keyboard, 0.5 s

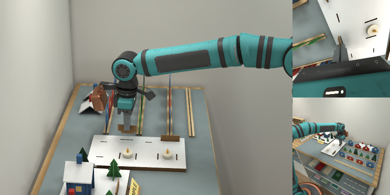R -50 819 1462, 0 100 0, -13 0 -99, 2. Base. Camera 893, 1 44 90, 100 -2 0

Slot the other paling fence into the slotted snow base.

> a1 f11 s1 q3 x2
